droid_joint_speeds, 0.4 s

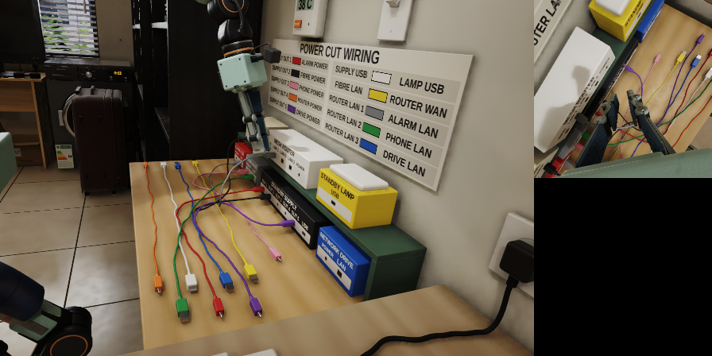R joints -42 32 -39 101 8 41 47, 578 44 918, 24 -22 -95, -68 -73 -1, 20. Torso joints 289. Camera 307 -653 1129, 36 86 -36, 93 -36 8

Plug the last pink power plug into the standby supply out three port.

[0.27, 0.10, -0.23, 0.00, 0.17, 0.08, 0.13, 0.86, -0.001]
